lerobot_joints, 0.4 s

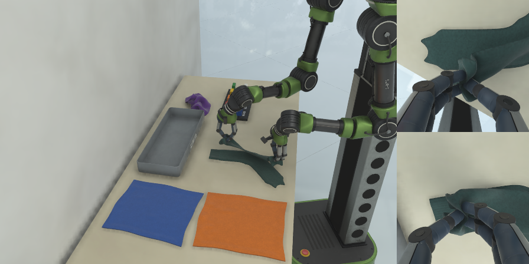R joints -23 4 94 -29 -70 -133, 525 -86 85, 0 0 -100, -93 36 0, 0, tips 0 -7 145, 12 7 146, -12 6 146. L joints -11 -20 117 -143 82 -69, 340 102 85, 0 0 -100, 17 -98 0, 0, tips 0 9 145, 12 -4 146, -12 -5 147. Torso joints 728. Base. Camera 789 1338 1080, -8 -83 -55, -99 12 -4
{"right_j1.pos": -23.0, "right_j2.pos": 4.3, "right_j3.pos": 93.7, "right_j4.pos": -28.6, "right_j5.pos": -69.5, "right_j6.pos": -132.7, "right_grip.pos": 0, "right_thumb_x.pos": 0.0, "right_thumb_y.pos": -6.6, "right_thumb_z.pos": 145.5, "right_index_x.pos": 11.5, "right_index_y.pos": 6.7, "right_index_z.pos": 146.4, "right_middle_x.pos": -11.5, "right_middle_y.pos": 5.6, "right_middle_z.pos": 146.3, "left_j1.pos": -11.2, "left_j2.pos": -20.0, "left_j3.pos": 117.1, "left_j4.pos": -142.7, "left_j5.pos": 82.2, "left_j6.pos": -69.0, "left_grip.pos": 0, "left_thumb_x.pos": 0.0, "left_thumb_y.pos": 8.8, "left_thumb_z.pos": 145.2, "left_index_x.pos": 11.5, "left_index_y.pos": -4.0, "left_index_z.pos": 146.2, "left_middle_x.pos": -11.5, "left_middle_y.pos": -4.5, "left_middle_z.pos": 146.6, "t1.pos": 727.8, "forward.pos": 0.0, "left.pos": 0.0, "turn_left.pos": 0.0}

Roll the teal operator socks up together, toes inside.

{"right_j1.pos": -23.3, "right_j2.pos": 4.7, "right_j3.pos": 93.2, "right_j4.pos": -28.7, "right_j5.pos": -69.0, "right_j6.pos": -132.6, "right_grip.pos": 0, "right_thumb_x.pos": 0.0, "right_thumb_y.pos": 15.6, "right_thumb_z.pos": 132.9, "right_index_x.pos": 11.5, "right_index_y.pos": -10.1, "right_index_z.pos": 138.6, "right_middle_x.pos": -11.5, "right_middle_y.pos": -11.2, "right_middle_z.pos": 137.8, "left_j1.pos": -10.7, "left_j2.pos": -19.7, "left_j3.pos": 116.7, "left_j4.pos": -142.8, "left_j5.pos": 82.5, "left_j6.pos": -69.3, "left_grip.pos": 0, "left_thumb_x.pos": 0.0, "left_thumb_y.pos": -12.9, "left_thumb_z.pos": 133.4, "left_index_x.pos": 11.5, "left_index_y.pos": 11.8, "left_index_z.pos": 138.3, "left_middle_x.pos": -11.5, "left_middle_y.pos": 12.6, "left_middle_z.pos": 137.8, "t1.pos": 727.8, "forward.pos": 0.0, "left.pos": 0.1, "turn_left.pos": 0.0}
